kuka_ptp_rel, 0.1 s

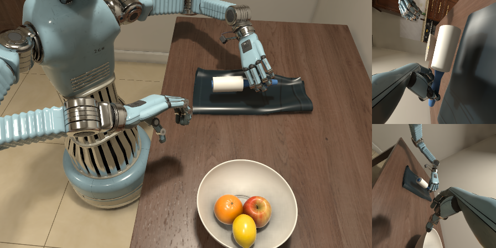R joints 90 67 -58 103 -56 45 116, 570 16 198, 43 18 -89, -17 98 12, 52, tips 16 55 128, 24 124 127, 7 123 127, -11 124 123, -28 127 106. L joints -6 68 33 111 87 -47 -60, 542 430 92, 48 41 -78, -68 73 -4, 18, tips 16 -72 127, 25 -105 127, 7 -108 127, -11 -101 122, -28 -102 106. Torso joints 217. Camera 980 -270 824, -49 40 -77, 64 77 0

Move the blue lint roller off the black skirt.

R: PTP_REL {A1 0.00, A2 0.06, A3 0.02, A4 0.07, A5 0.00, A6 -0.02, A7 0.02}
L: PTP_REL {A1 4.54, A2 1.66, A3 -5.04, A4 -0.91, A5 -1.03, A6 0.88, A7 1.89}
L: GRIP(3.3)
L: SET_thumb({thumb_x -0.2, thumb_y -1.3, thumb_z -0.7})
L: SET_middle({middle_x -0.6, middle_y 1.5, middle_z -0.7})
